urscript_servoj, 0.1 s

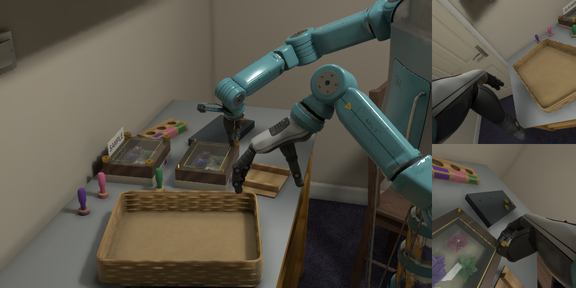R joints 63 39 -81 72 48 -102 143, 481 -386 860, 0 1 -100, -31 -95 -1, 10, tips 14 40 122, 23 59 123, 6 71 125. L joints 44 43 -32 123 37 -98 45, 479 233 1056, 0 0 -100, -100 0 0, 96, tips 15 12 123, 21 -106 124, 4 -106 125. Torso joints 376. Base. Camera 646 1108 1547, -7 -91 -42, -100 8 -1
servoj([1.1045, 0.6789, -1.4124, 1.2536, 0.8405, -1.7793, 2.5038]) # right
rq_move(228) # right
set_thumb([0.014, 0.040, 0.122]) # right
set_index([0.023, 0.059, 0.123]) # right
set_middle([0.006, 0.071, 0.125]) # right
servoj([0.7739, 0.7432, -0.5658, 2.1505, 0.6475, -1.7066, 0.7860]) # left
rq_move(0) # left
set_thumb([0.015, 0.012, 0.123]) # left
set_index([0.021, -0.106, 0.124]) # left
set_middle([0.004, -0.106, 0.125]) # left
set_torso([0.376])
set_base([0.000, 0.000, 0.0000])

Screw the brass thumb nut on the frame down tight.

servoj([1.1031, 0.6512, -1.3938, 1.1993, 0.8582, -1.8084, 2.5419]) # right
rq_move(255) # right
set_thumb([0.020, 0.063, 0.112]) # right
set_index([0.022, 0.055, 0.121]) # right
set_middle([0.005, 0.052, 0.118]) # right
servoj([0.7723, 0.7447, -0.5642, 2.1494, 0.6488, -1.7040, 0.7848]) # left
set_base([0.000, 0.000, 0.0001])
